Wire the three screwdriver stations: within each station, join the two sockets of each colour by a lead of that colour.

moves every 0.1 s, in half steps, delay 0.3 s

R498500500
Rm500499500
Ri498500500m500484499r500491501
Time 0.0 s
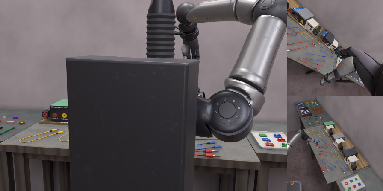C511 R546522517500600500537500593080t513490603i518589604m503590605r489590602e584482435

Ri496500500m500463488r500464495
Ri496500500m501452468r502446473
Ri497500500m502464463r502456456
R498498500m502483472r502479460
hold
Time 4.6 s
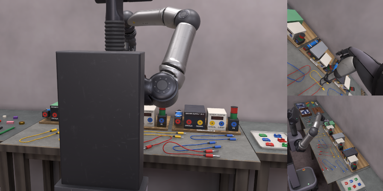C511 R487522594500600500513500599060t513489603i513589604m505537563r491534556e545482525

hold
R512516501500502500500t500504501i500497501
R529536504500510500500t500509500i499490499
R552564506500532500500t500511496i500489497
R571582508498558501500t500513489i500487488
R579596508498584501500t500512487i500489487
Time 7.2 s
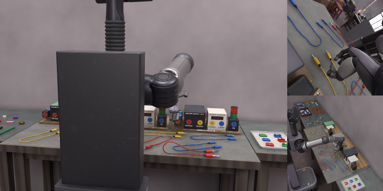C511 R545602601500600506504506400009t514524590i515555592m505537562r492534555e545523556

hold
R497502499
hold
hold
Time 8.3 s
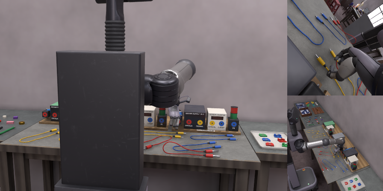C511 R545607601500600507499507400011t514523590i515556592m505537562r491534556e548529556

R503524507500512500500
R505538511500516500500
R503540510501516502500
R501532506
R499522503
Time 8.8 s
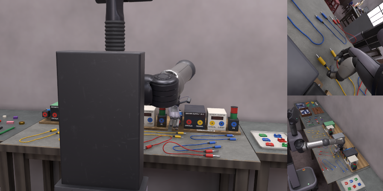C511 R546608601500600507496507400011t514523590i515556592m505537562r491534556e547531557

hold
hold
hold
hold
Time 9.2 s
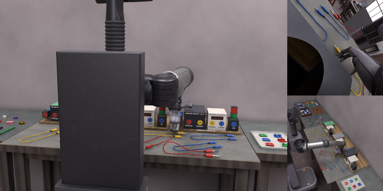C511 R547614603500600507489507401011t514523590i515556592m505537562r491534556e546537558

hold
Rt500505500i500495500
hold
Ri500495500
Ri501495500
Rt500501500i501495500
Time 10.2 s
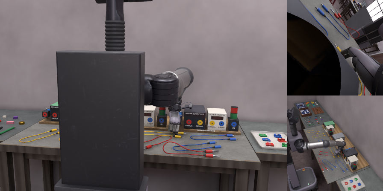C511 R546615603500600507489507401002t514528591i516548592m505537562r491534556e546538558

Rt500503500i500497499m499500500
Rt500505500i500498500m500500501
Rt500501500i500500501m500500501
Rt501504498i501497498m500500499
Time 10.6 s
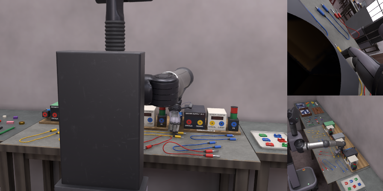C511 R546615603500600507489507401001t514527590i516544591m505537562r491534555e546538558

Rm500500498r500500498
Rt501505498i501495497m500500497
hold
Rm500500498r500501498
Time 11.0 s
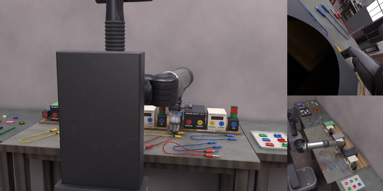C511 R546615603500600507489507401000t515529590i516543591m505536562r491534555e546538558

Rt501505498i501494497m500500498
Rt501506498m500500498r500501498
Rt501507498i501493496m500500498
Rt501508497i500492495r500500498
Rt501509496m500501498
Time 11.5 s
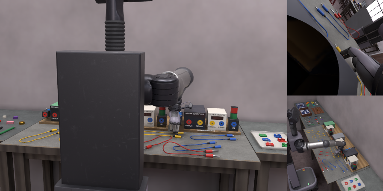C511 R546615603500600507489507401000t515529590i517543591m505536559r491534552e546538558

hold
Rt501511495i502491494m500501498r500501499
hold
Rt501512494i502490493r500501499
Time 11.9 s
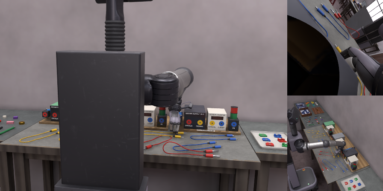C511 R546615603500600507489507401000t515529590i516543592m505537557r491535550e546538558

Ri502489492m500500499r500500499
Rt501513493i502488492r500500498
hold
hold
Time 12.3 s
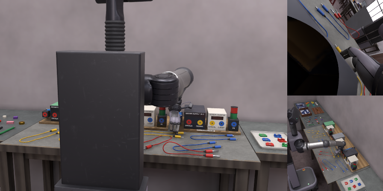C511 R546615603500600507489507401000t515530590i516543592m505538555r491536549e546538558

hold
Ri502488491m500500499r500501500
hold
hold
hold
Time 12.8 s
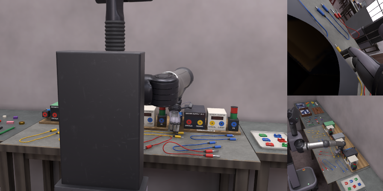C511 R546615603500600507489507401000t514530590i517543592m505538554r491536547e546538558

hold
hold
hold
hold
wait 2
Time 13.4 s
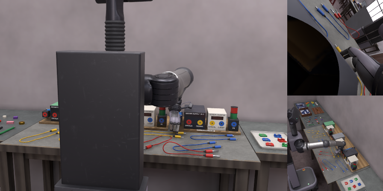C511 R546615603500600507489507401000t514530590i516543592m505538553r491537547e546538558

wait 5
R499486498499498498500
R501468497499492498500
R504444494499472498500
R510424489497450499500
R521414479497426499500
R536414469496410497500
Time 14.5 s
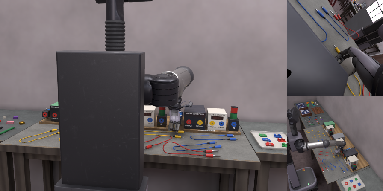C511 R547613603500600507492507401000t514530590i516543592m505538553r491537547e546536558

R551430458496398495500
R562450448496394495500e540406445
R569472440496392495500
R574488438496394495500
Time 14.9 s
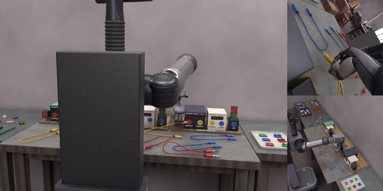C511 R551599600499600505533506406000t514530590i516543592m505538553r491537547e549524555

R572500437497406495500
R565506442497420495500
R552510451498440496500
R538512464499458498500
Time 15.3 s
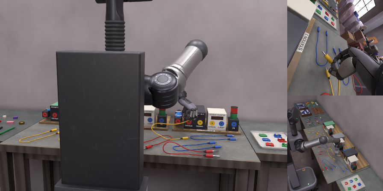C511 R563595590499600503581502442000t514530590i516543592m505538553r491537547e557509544

R524514475
R514512487499490498500
R506508495
R501504497
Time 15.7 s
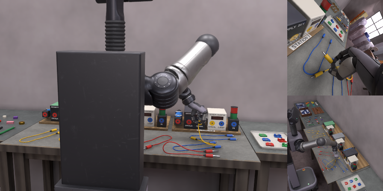C511 R572597583500600502596501472000t514530590i516543592m505538553r491537547e565504534

hold
hold
hold
R501508521498494501500
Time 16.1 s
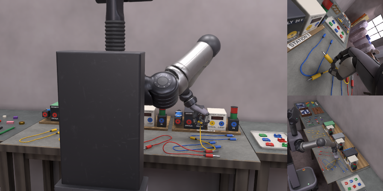C511 R573598582500600502597500475000t514530590i516543592m505538553r491537547e566504533

R507516546498488501500
R511524568496482502500
R511524577496482502500
R509520569496484502500
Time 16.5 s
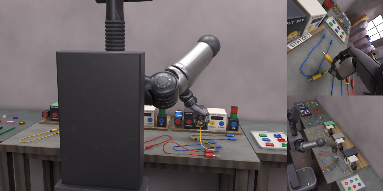C511 R573599583500600501597500476000t514530590i516543592m505538553r491537547e566504534

R506514555
R505506533500494500500
R502502517
hold
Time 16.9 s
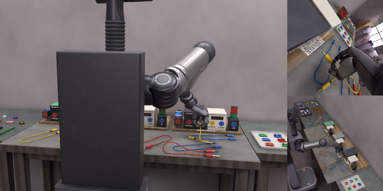C511 R575603595499600498599501485000t514530590i516543592m505538553r491537547e563510540

R498498501
hold
hold
R500496504499500498500
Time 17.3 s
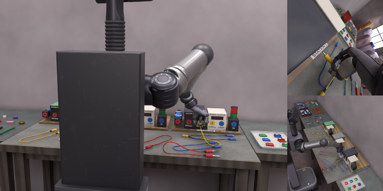C511 R576604598499600498599501487000t514530590i516543592m505538553r491537547e562513543

R500496509
R500496513497498499500
R501496515
R501498515
R502498517
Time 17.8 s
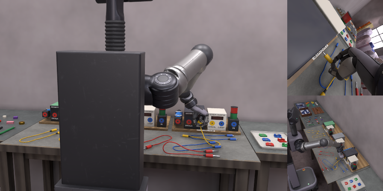C511 R576604599500600498599500487000t514530590i516543592m505538553r491537547e562513543

R500498513
hold
R498496505502500499500
hold
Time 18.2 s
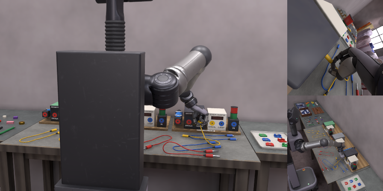C511 R577604602500600497599500488000t514530590i516543592m505538553r491537547e561515545

hold
hold
hold
hold
hold
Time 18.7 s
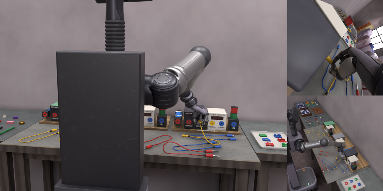C511 R577603602500600498599500488000t514530590i516543592m505538553r491537547e560515545

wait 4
R497498508t503516491i503485489
R497498517i503485488
R495498522t503517490
R496498524
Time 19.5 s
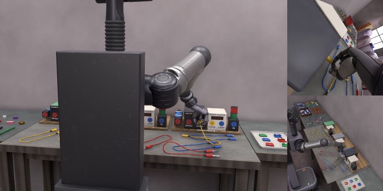C511 R577603602500600498599500488000t514530590i516543592m505538553r491537547e560515545

R497496526
R495496527
hold
R495496522
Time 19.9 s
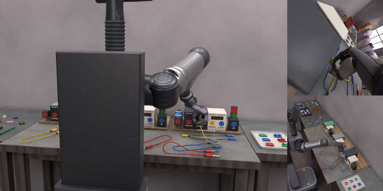C511 R577603604500600497599500487000t513531591i516543592m505538553r491537547e559516546

hold
R495496518
R497496512i504483487
R498496505
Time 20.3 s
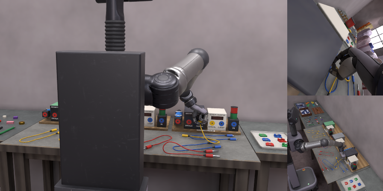C511 R577604605500600497599500487000t513531591i516544593m505538553r491537547e559518547

R499496503
R500498500
hold
hold
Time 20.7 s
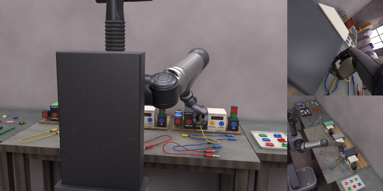C511 R577603605500600498599500487000t513531591i516544593m505538553r491537547e559517547

hold
R499496503
R498492501t503511493i502489491m500500502r500499501
R497478499500492500500t502502497i500501496m500498504r500498505
R496462495501478502500t502495500i499509499m500499508r500499506
R490442489501454506500t501494499i499510499m500501506r500498506
